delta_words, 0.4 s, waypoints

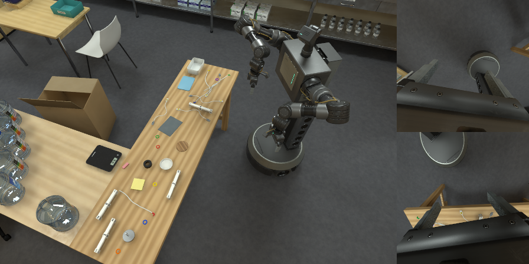R 336 1310 1297, -2 100 -2, -18 -3 -98, 110. L 413 1326 841, 0 100 0, -19 0 98, 110. Base. Camera 1563, -3 82 57, 100 4 0

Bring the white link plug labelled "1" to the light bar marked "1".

R left 73 down 27 away 44 tipnear 2 cw 25 L right 0 B500500500
